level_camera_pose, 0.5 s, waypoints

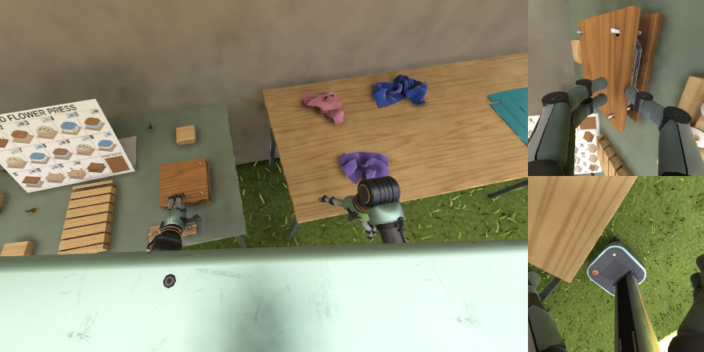R 276 708 195, 1 100 0, 77 -1 -64, 126, tips 0 -98 130, 12 96 133, -12 96 132. L -297 727 257, -15 57 81, 11 82 -56, 22, tips 0 20 145, 12 -18 146, -12 -19 147. Base. Camera 803, 0 89 45, 100 0 0
R569677299501600500577499436126t500500500i500500500m500500500 L426682314485557581511582444022t500500500i500500500m500500500 B500500500

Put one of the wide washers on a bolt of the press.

Ri500501499m500501499 L426664313485557581510582444022m500501499
